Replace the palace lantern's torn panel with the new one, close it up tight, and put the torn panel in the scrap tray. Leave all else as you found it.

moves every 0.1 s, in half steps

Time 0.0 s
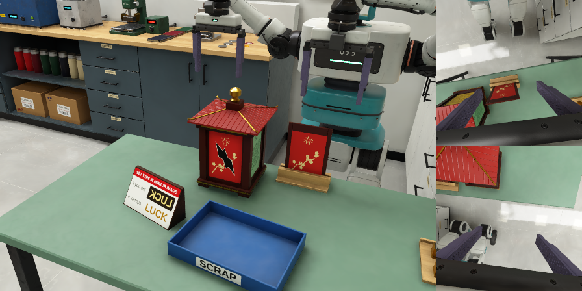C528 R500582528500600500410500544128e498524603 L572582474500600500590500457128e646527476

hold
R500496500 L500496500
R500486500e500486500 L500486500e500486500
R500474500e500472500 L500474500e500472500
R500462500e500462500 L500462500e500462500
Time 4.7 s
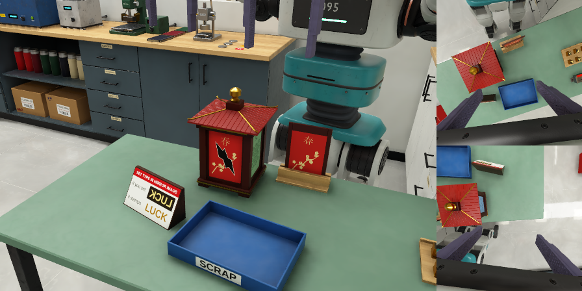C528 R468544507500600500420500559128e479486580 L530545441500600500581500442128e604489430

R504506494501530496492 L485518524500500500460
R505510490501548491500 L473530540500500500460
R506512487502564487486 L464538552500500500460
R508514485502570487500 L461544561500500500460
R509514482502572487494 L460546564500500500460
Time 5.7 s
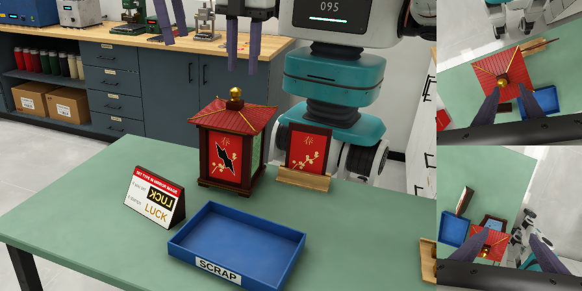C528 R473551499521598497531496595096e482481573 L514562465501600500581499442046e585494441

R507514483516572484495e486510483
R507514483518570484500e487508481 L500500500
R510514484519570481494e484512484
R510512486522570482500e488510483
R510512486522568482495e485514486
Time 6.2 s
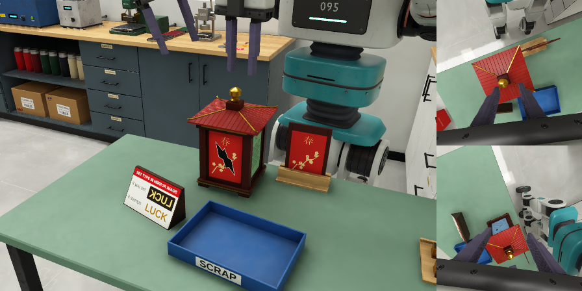C528 R475555495534594496581472553080e478483568 L514563465500600500581500442046e584495441

R510512484522568482500e489510487
R507512483522568482495e494506487
R507512483524570482500e489512493
R509512482523570480496e491510497
R509512482523568480500e499500496
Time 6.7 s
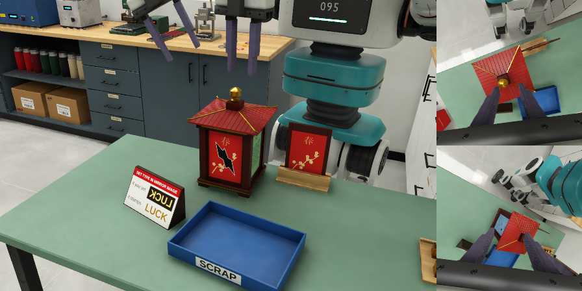C528 R478558490547588490587452487071e476486565 L514562465500600500581500442046e585495441

R506512481525568481496e494508500
R506512481527568481500e493508498
R506514481529566480500e498502494
R507512483531566479500e494508494
R507512483534564476497e495506491
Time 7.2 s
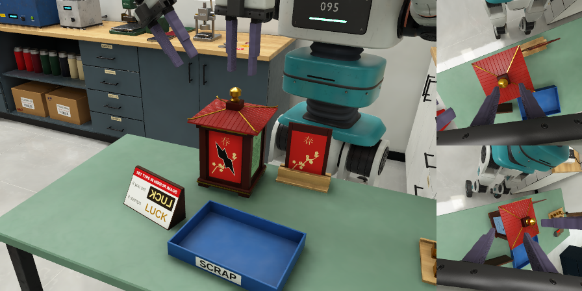C528 R480561485554582482549452427064e474487563 L514563465500600500581500442046e584495441

R507512483536562474500e490512489
R507512483536562474500e492510488
R507512483537560473500e492510488
R509512482537558473500e490512489
R509512482537556471500e494508487
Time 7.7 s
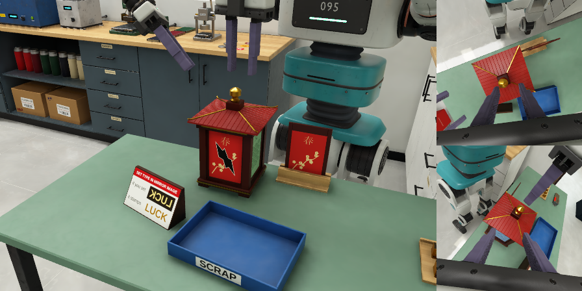C528 R482565480562575477490479403064e472490560 L514562465500600500581500442046e584494441

R506510485536552474500e495508491
R503508489527540481500e492512501
R504506492517528486500e493510504
R503502497508514493500
hold
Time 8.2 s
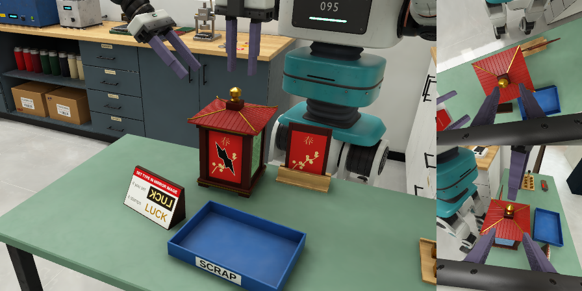C528 R483566478565571473462500408064e471492559 L514563465500600500581500442046e584495441

R499498498500500500500
hold
R502502499500500500497 L498502501
R511512496 L495512504
R525524492 L490526509
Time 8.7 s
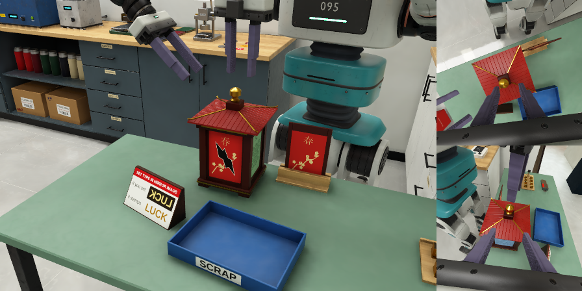C528 R484567478565571473462500408064e471492559 L513564466500600500581500442046e584495441

R540538487500502500493 L486542515
R553548483500502500489 L484550516
R559552481500502500500 L489548510
R555552482 L494542502
R536546488 L500534500
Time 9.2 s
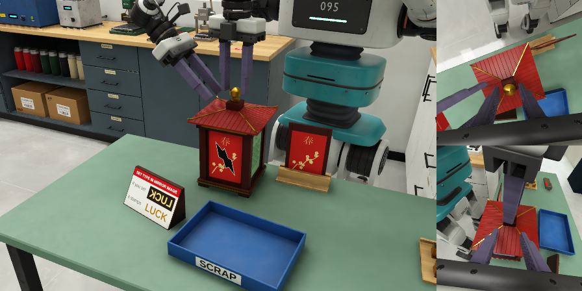C528 R499581473565571472461501408052e470493554 L510577468500600500581500442046e580501442

R517538494 L500528500501500502460
R506530498 L500516500501500502460
R502524499 L500506500500500500460
R500512500
hold
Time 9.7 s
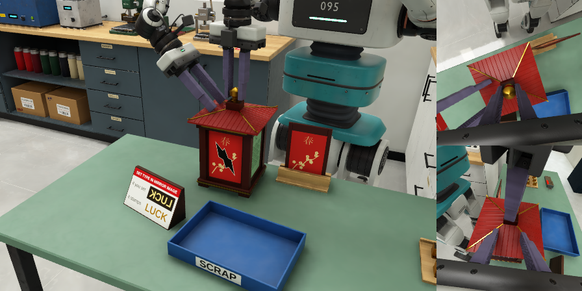C528 R500586473565570472460500408052e468496552 L510579468500600500581500442028e579502441

L498500501500500500472
hold
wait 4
L498500501500454500500
L498500501500408500500e502478514
L498500501500390500500
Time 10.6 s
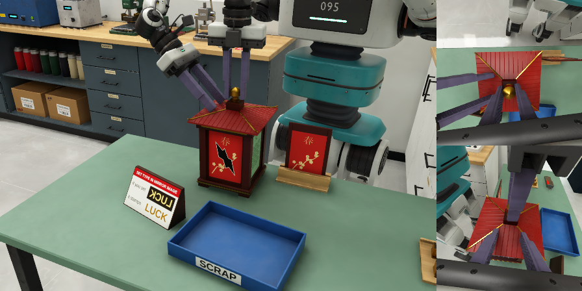C528 R500586473565570472460500408052e468496552 L510579468500600500598500482028e580500442

L498500501500390500500
L498500501500390500500e502474520
L498500501500390500500
L498500501500390500500
L498500501500390500500
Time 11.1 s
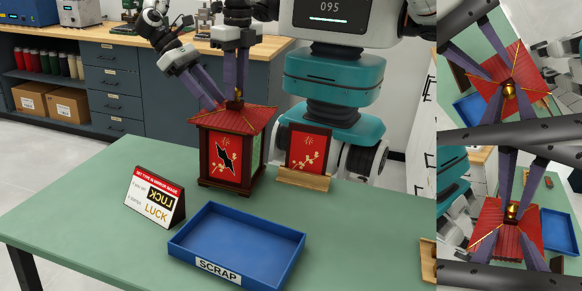C528 R500586473565570472460500408052e468496552 L510579468500600500565500576028e580494447

L498500501500390500500e501484516
L498500501500388500500e499490511
L498500501500388500500e499496504
L498500501500390500500e500500500
L498500501500390500500e500500500
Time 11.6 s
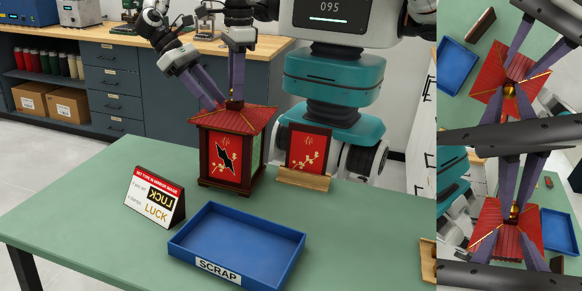C528 R500586473565570472460500408052e468496552 L510579468500600500468500595028e580492449

L498500501500390500500e498502501
L498500501500390500500e498502501
L498500501500390500500e498502501
L498500501500390500500e497502499
L498500501500388500500e497502499
